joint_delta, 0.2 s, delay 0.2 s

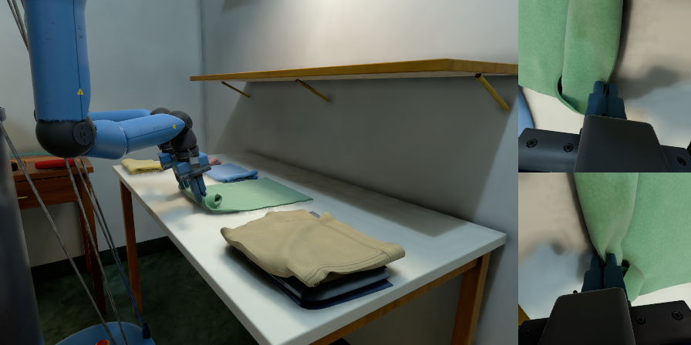R joints -31 -11 105 -8 -82 -59, 379 -68 36, 25 0 -97, 97 0 25, 7. L joints -28 -12 106 -5 -80 -70, 381 78 36, 25 -3 -97, -96 13 -25, 5. Torso joints 746. Base. Camera 16 -956 350, 52 82 -25, 84 -54 0

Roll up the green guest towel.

R480473513471551527522 L485474512479552520524 B500500500
